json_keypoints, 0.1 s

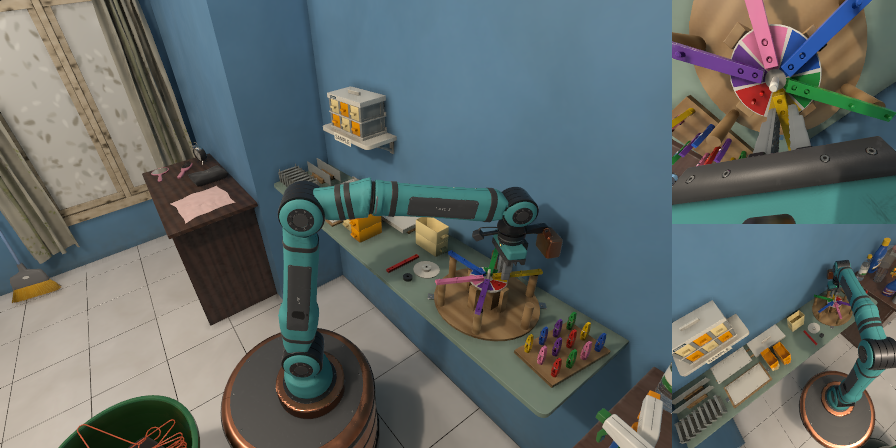R 695 98 959, -1 0 -100, -21 98 0, 13. Base. Camera 455 -783 1718, -22 81 -55, 98 19 -11
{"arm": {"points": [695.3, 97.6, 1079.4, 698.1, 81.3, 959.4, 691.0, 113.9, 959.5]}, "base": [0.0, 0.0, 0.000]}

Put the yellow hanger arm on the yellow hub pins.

{"arm": {"points": [694.7, 97.8, 1077.2, 696.2, 87.9, 957.2, 691.9, 107.7, 957.2]}, "base": [0.1, -0.1, 0.000]}
